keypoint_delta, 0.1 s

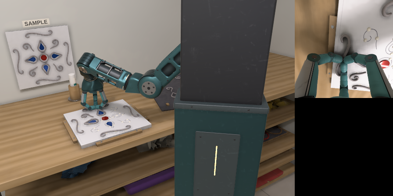R -251 522 1068, 0 100 0, 14 0 -99, 4, tips 0 -13 137, 8 4 137, -8 4 137. Base. Camera 538, -2 41 91, 100 4 0

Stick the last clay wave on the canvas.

R501504500498499495497499504t500505498i496498496m504498496 B500500500
